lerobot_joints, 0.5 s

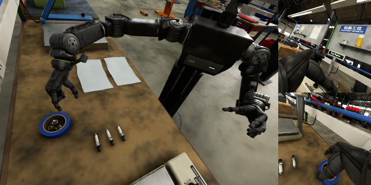R joints 72 72 -69 69 102 -51 8, 592 -483 153, 10 39 -91, 98 -19 3, 40, tips 12 3 104, 13 75 106, 5 37 62, -9 34 56, -18 33 50. L joints 11 29 -17 138 18 -39 83, 485 73 263, 45 -88 -19, -85 -34 -41, 81, tips 13 10 103, 18 -89 104, 3 -89 105, -11 -90 102, -24 -88 86. Torso joints 688. Camera 809 -220 549, -69 -8 -72, -30 94 19
{"right_j1.pos": 72.2, "right_j2.pos": 72.2, "right_j3.pos": -68.8, "right_j4.pos": 69.2, "right_j5.pos": 102.1, "right_j6.pos": -50.9, "right_j7.pos": 8.0, "right_grip.pos": 50, "right_thumb_x.pos": 12.3, "right_thumb_y.pos": 3.3, "right_thumb_z.pos": 104.3, "right_index_x.pos": 12.6, "right_index_y.pos": 75.0, "right_index_z.pos": 105.6, "right_middle_x.pos": 5.5, "right_middle_y.pos": 36.7, "right_middle_z.pos": 62.1, "right_ring_x.pos": -8.6, "right_ring_y.pos": 34.1, "right_ring_z.pos": 55.7, "right_little_x.pos": -17.6, "right_little_y.pos": 33.1, "right_little_z.pos": 49.7, "left_j1.pos": 11.4, "left_j2.pos": 28.5, "left_j3.pos": -17.1, "left_j4.pos": 138.0, "left_j5.pos": 17.5, "left_j6.pos": -39.3, "left_j7.pos": 82.8, "left_grip.pos": 100, "left_thumb_x.pos": 12.6, "left_thumb_y.pos": 10.3, "left_thumb_z.pos": 103.3, "left_index_x.pos": 17.8, "left_index_y.pos": -89.0, "left_index_z.pos": 104.3, "left_middle_x.pos": 3.3, "left_middle_y.pos": -89.5, "left_middle_z.pos": 105.3, "left_ring_x.pos": -10.6, "left_ring_y.pos": -90.1, "left_ring_z.pos": 102.1, "left_little_x.pos": -23.6, "left_little_y.pos": -87.9, "left_little_z.pos": 85.7, "t1.pos": 688.3}

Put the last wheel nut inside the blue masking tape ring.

{"right_j1.pos": 71.0, "right_j2.pos": 82.3, "right_j3.pos": -69.2, "right_j4.pos": 86.4, "right_j5.pos": 97.6, "right_j6.pos": -46.5, "right_j7.pos": 26.4, "right_grip.pos": 50, "right_thumb_x.pos": 12.3, "right_thumb_y.pos": 3.1, "right_thumb_z.pos": 104.3, "right_index_x.pos": 12.7, "right_index_y.pos": 75.2, "right_index_z.pos": 105.6, "right_middle_x.pos": 5.5, "right_middle_y.pos": 36.7, "right_middle_z.pos": 62.2, "right_ring_x.pos": -8.6, "right_ring_y.pos": 34.1, "right_ring_z.pos": 55.1, "right_little_x.pos": -17.4, "right_little_y.pos": 33.1, "right_little_z.pos": 49.9, "left_j1.pos": 11.5, "left_j2.pos": 28.4, "left_j3.pos": -17.2, "left_j4.pos": 137.8, "left_j5.pos": 17.5, "left_j6.pos": -39.4, "left_j7.pos": 82.8, "left_grip.pos": 100, "left_thumb_x.pos": 12.6, "left_thumb_y.pos": 10.3, "left_thumb_z.pos": 103.3, "left_index_x.pos": 17.8, "left_index_y.pos": -89.0, "left_index_z.pos": 104.3, "left_middle_x.pos": 3.3, "left_middle_y.pos": -89.5, "left_middle_z.pos": 105.3, "left_ring_x.pos": -10.6, "left_ring_y.pos": -90.1, "left_ring_z.pos": 102.1, "left_little_x.pos": -23.6, "left_little_y.pos": -87.9, "left_little_z.pos": 85.7, "t1.pos": 688.3}
